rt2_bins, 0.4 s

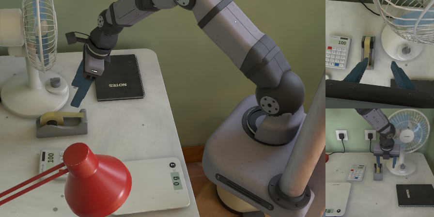R 619 54 102, 27 24 -93, 64 -77 -1, 75. Camera -145 872 1186, 35 -61 -71, -82 -57 8

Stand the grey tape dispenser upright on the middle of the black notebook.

0 126 171 127 134 116 143 106
